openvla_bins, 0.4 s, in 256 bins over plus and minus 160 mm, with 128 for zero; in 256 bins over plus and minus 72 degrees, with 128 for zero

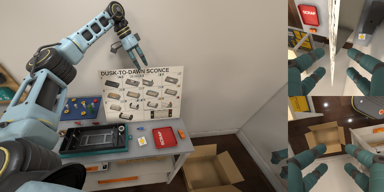R 419 209 343, 0 72 69, -100 -5 5, 28, tips 19 -22 131, 19 22 131, -19 22 131, -19 -22 131. L -14 -156 569, 47 75 47, -15 -46 88, 35, tips 19 26 131, 19 -26 131, -19 -26 131, -19 26 131. Base. Head 28 43. Camera 1383, 0 -72 -69

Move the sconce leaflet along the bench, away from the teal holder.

128 128 128 128 128 128 65 128 128 128 128 128 128 128 128 128 128 128 128 129 151 138 128 128 128 34 128 124 127 128 135 127 128 135 127 128 122 127 128 128 128 128 128
